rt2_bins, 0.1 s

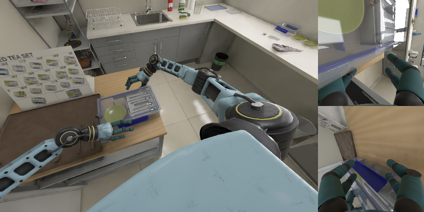R 594 -160 71, 9 77 -64, -23 -61 -76, 69, tips 19 -43 131, 19 42 131, -19 43 132, -19 -43 132. L 366 -9 72, -8 -76 -64, -23 -61 76, 69, tips 19 43 131, 19 -43 131, -19 -42 131, -19 43 131. Base. Camera 114 -40 578, 46 -31 -83, -55 -83 0

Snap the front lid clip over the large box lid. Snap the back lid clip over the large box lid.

0 131 128 131 128 128 128 96 128 128 128 128 128 128 128 128 128 128 128 128 125 129 130 128 128 128 95 128 128 128 128 128 128 128 128 128 128 128 128 128 128 128
